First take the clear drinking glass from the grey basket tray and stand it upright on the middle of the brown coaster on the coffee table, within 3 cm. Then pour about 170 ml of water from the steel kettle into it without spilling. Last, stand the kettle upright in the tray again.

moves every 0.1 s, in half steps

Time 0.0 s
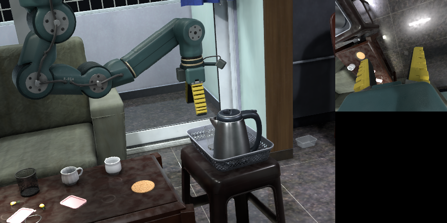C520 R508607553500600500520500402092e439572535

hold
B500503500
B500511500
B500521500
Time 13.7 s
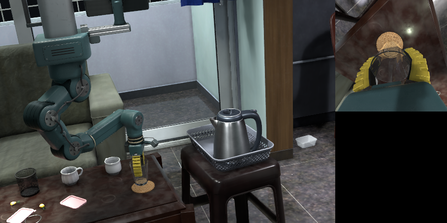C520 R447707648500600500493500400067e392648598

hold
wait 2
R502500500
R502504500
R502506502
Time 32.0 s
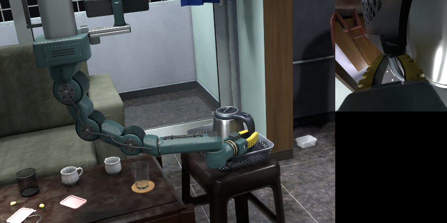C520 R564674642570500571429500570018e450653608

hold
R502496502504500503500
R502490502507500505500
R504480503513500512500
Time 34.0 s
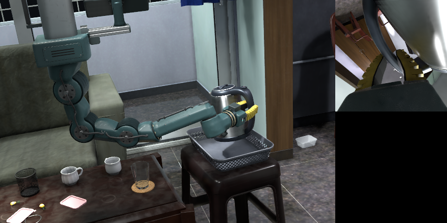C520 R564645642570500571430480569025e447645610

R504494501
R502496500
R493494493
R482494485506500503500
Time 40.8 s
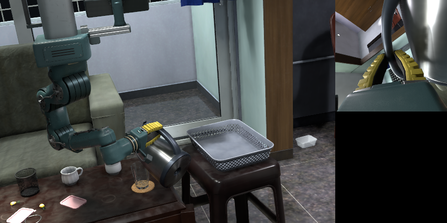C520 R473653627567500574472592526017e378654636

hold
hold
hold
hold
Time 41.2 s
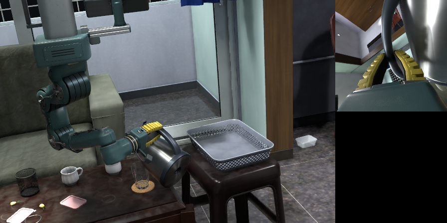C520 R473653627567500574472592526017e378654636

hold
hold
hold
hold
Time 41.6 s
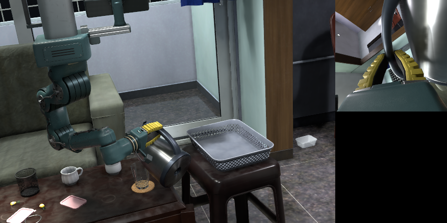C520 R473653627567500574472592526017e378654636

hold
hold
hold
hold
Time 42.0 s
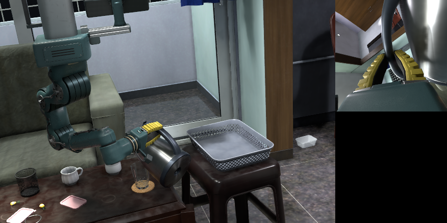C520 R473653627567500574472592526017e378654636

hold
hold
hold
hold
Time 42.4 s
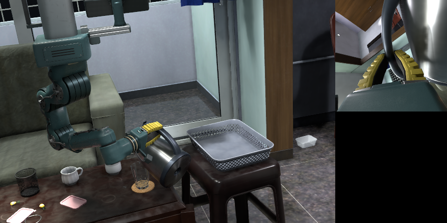C520 R473653627567500574472592526017e378654636

hold
hold
hold
R498494502498500498500
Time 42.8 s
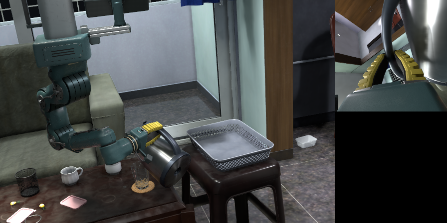C520 R473653627567500574472592526017e378654636

R495492505497500496500
R495492507497500496500
R493492507497500494500
R493492507495500493500
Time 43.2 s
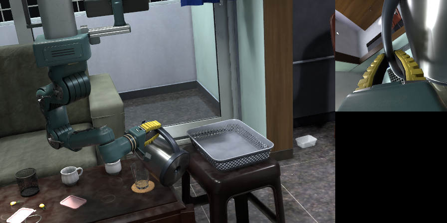C520 R472652628568500574475594523018e377653637

R493492509495500493500
R495492507495500493500
R497494504
hold
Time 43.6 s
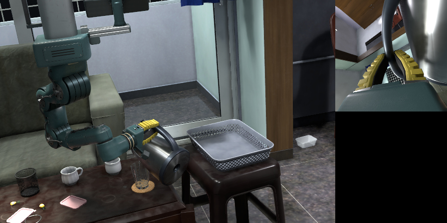C520 R471651629568500574478595520018e375653638

hold
hold
hold
hold
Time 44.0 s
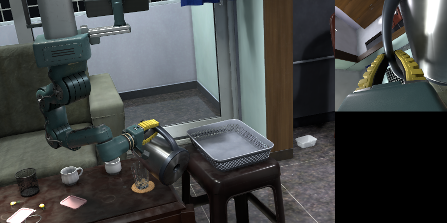C520 R471651629568500574478595520018e375653638

R500496500498500498500
hold
hold
hold
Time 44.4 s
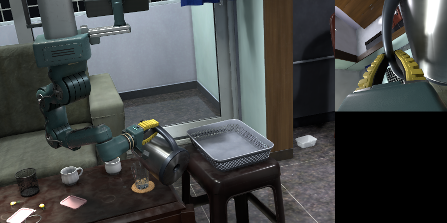C520 R470651629568500574478595520018e375653639

hold
hold
hold
hold
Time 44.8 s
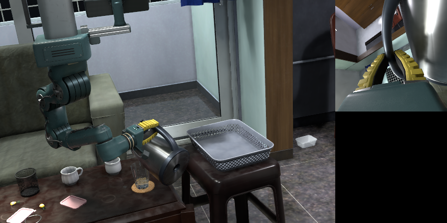C520 R470651629568500574478595520018e375653639

hold
hold
hold
hold
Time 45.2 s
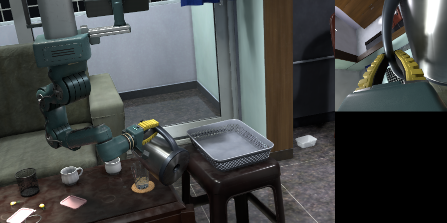C520 R470651629568500574478595520018e375653639

hold
hold
hold
hold
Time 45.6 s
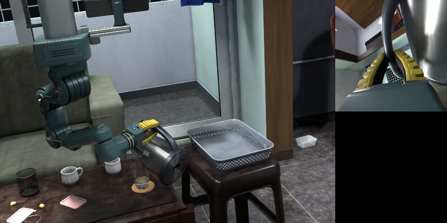C520 R470651629568500574478595520018e375653639

hold
hold
hold
hold
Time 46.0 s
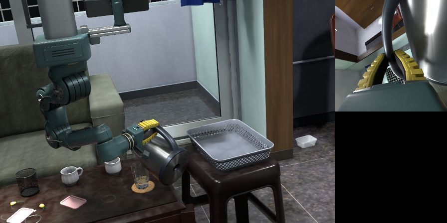C520 R470651629568500574478595520018e375653639

hold
hold
hold
hold
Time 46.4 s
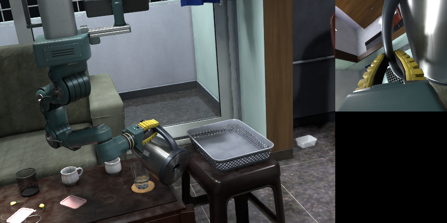C520 R470651629568500574478595520018e375653639

hold
hold
hold
hold
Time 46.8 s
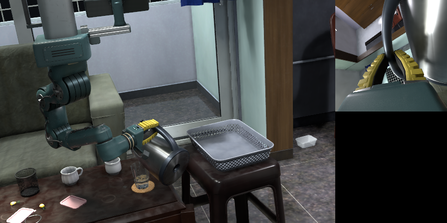C520 R470651629568500574478595520018e375653639

hold
hold
hold
hold
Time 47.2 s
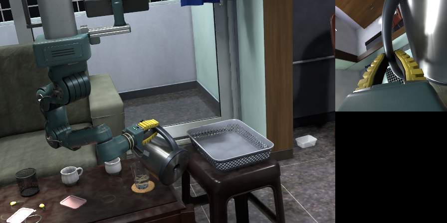C520 R470651629568500574478595520018e375653639

hold
hold
hold
hold
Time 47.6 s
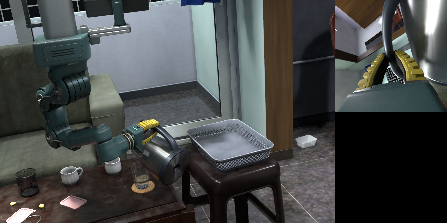C520 R470651629568500574478595520018e375653639

hold
hold
hold
hold
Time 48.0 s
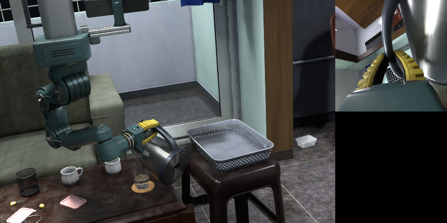C520 R470651629568500574478595520018e375653639

hold
hold
hold
hold
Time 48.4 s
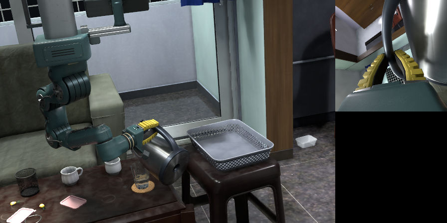C520 R470651629568500574478595520018e375653639

hold
R500494502
R499494506499500496500
R495494507495500493500
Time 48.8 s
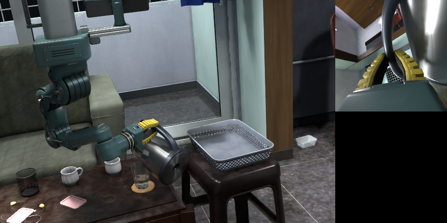C520 R470651630568500574479596520018e374653639

R493492507495500493500
R495492505495500493500
R497492506
hold
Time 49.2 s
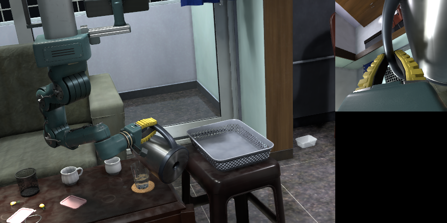C520 R469650631568500573482597517018e373653640

R500496500
hold
hold
hold
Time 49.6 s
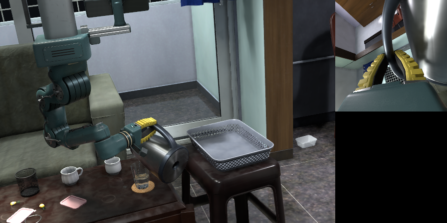C520 R469650631568500574482597517018e373653640

Re504528497
Re504528497
hold
hold
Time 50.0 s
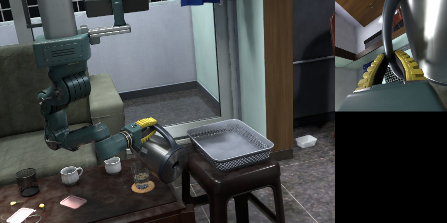C520 R469650631568500574482597517018e373656640

hold
R500496500498500498500
hold
R502496500e500508498
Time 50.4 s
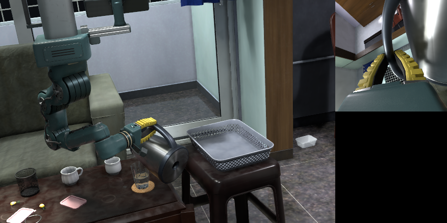C520 R469650631568500574482597516018e373656640

hold
hold
hold
hold
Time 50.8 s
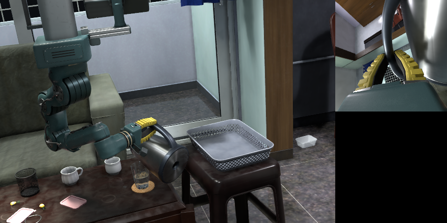C520 R469650631568500574482597516018e373657640

hold
hold
hold
hold
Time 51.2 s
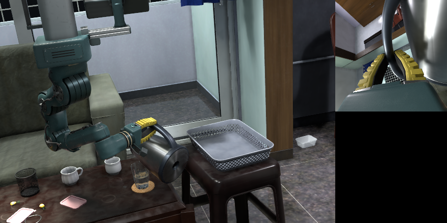C520 R469650631568500574482597516018e373657640

hold
hold
hold
hold
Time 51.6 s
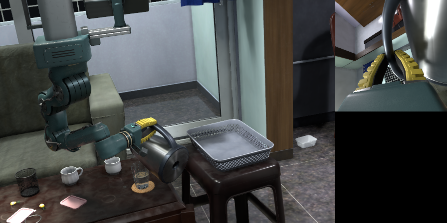C520 R469650631568500574482597516018e373657640

hold
hold
hold
hold
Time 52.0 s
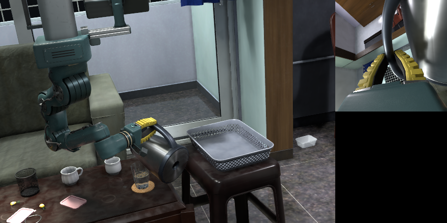C520 R469650631568500574482597516018e373657640

hold
hold
hold
hold
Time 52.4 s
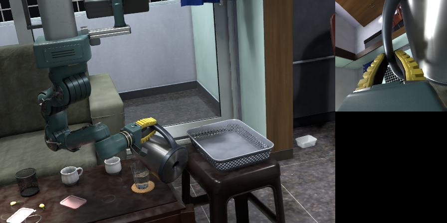C520 R469650631568500574482597516018e373657640

hold
hold
hold
hold
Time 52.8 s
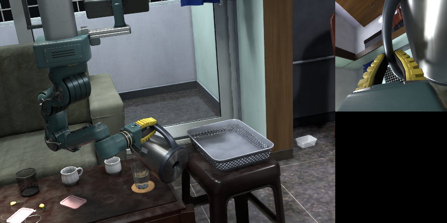C520 R469650631568500574482597516018e373657640

hold
hold
hold
hold
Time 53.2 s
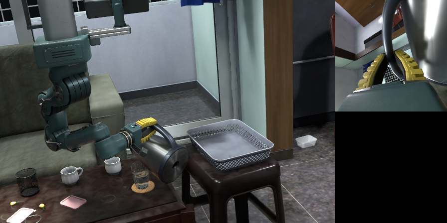C520 R469650631568500574482597516018e373657640

hold
hold
hold
hold
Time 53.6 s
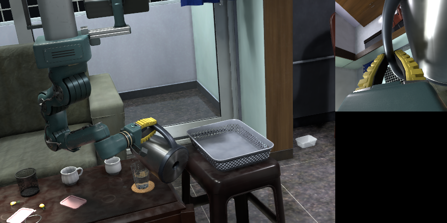C520 R469650631568500574482597516018e373657640

hold
hold
hold
hold
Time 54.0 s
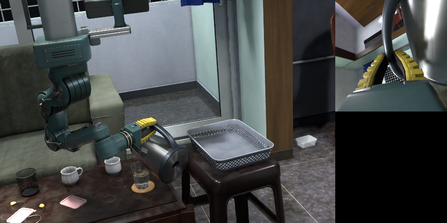C520 R469650631568500574482597516018e373657640

hold
hold
hold
hold
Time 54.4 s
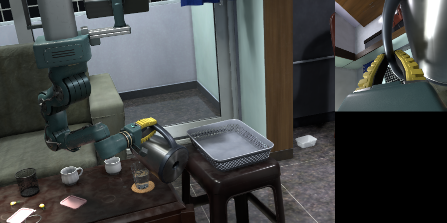C520 R469650631568500574482597516018e373657640

hold
hold
hold
hold
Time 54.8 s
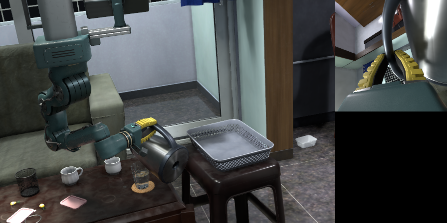C520 R469650631568500574482597516018e373657640

hold
hold
hold
hold
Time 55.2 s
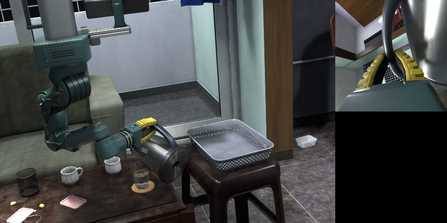C520 R469650631568500574482597516018e373657640

hold
R504500497502500500500
R511502491505500505500
R518504484509500509500
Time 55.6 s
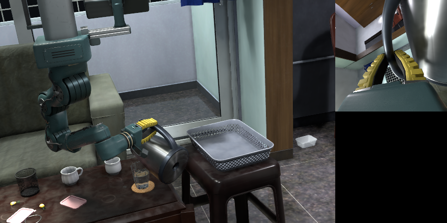C520 R470651630568500574480596519018e374657639

R521506481511500512500
R521504481511500510500
R521502483511500510500
R521502483511502512500
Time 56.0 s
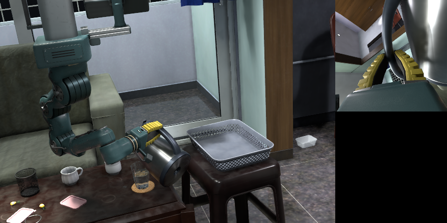C520 R474652626567500574470591527018e379660635

R521500483512502514500
R518498484512500514500
R518498484513500512500
R518498484513502512500
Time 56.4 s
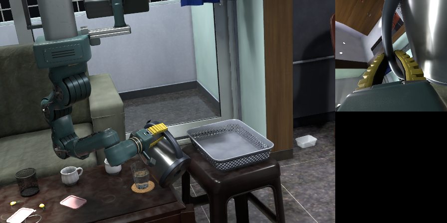C520 R478653622567500574461585536018e383662631

R516496486512502514500
R514496488511500512500
R511498491509500507500
R507496495505500505500
